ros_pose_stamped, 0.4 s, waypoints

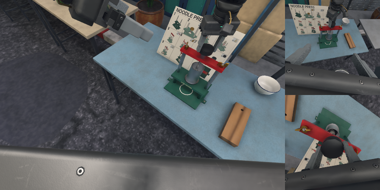R 575 -233 309, 0 0 -100, -5 100 0, 54. L 401 41 512, 38 -67 -64, -86 -50 1, 110. Base. Camera 118 4 669, 52 3 -85, 6 -100 0
right_pose: {position: {x: 0.5755, y: -0.2328, z: 0.3093}, orientation: {x: -0.026, y: 1.000, z: 0.000, w: 0.000}}
right_gripper: {position: 0.0543}
left_pose: {position: {x: 0.4015, y: 0.0410, z: 0.5122}, orientation: {x: 0.787, y: -0.449, z: 0.363, w: 0.217}}
left_gripper: {position: 0.1100}
base: {forward: 0.0000, left: 0.0000, turn_left: 0.000}

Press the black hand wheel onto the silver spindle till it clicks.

right_pose: {position: {x: 0.5759, y: -0.2329, z: 0.2991}, orientation: {x: -0.026, y: 1.000, z: 0.000, w: 0.001}}
right_gripper: {position: 0.0445}
left_pose: {position: {x: 0.4014, y: 0.0407, z: 0.5123}, orientation: {x: 0.787, y: -0.450, z: 0.363, w: 0.217}}
base: {forward: 0.0001, left: 0.0000, turn_left: 0.000}
